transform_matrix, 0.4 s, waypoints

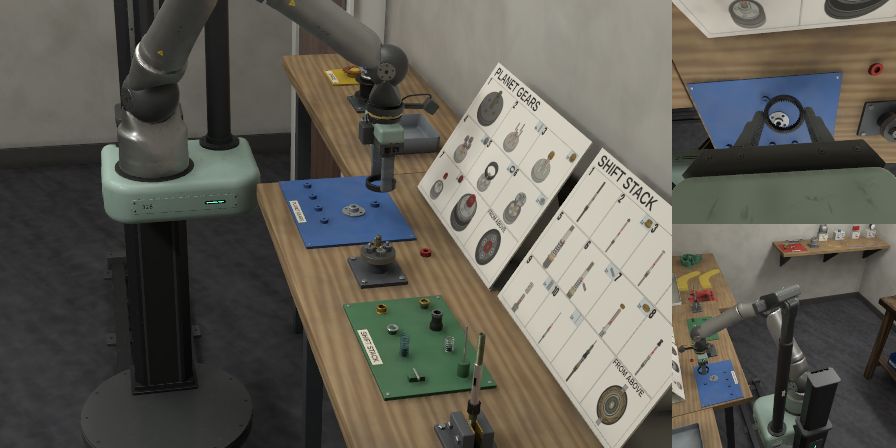R 339 413 77, -1 0 -100, 100 2 -1, 58. Base. Camera 2030 -78 865, -87 21 -45, 22 98 3
matrix: -0.016 1.000 -0.007 0.339 1.000 0.016 0.001 0.413 0.001 -0.007 -1.000 0.077; gripper: 0.058
base: 0.000 0.000 0.000

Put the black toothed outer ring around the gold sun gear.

matrix: -0.014 1.000 -0.003 0.490 1.000 0.014 0.002 0.371 0.002 -0.003 -1.000 0.095; gripper: 0.048
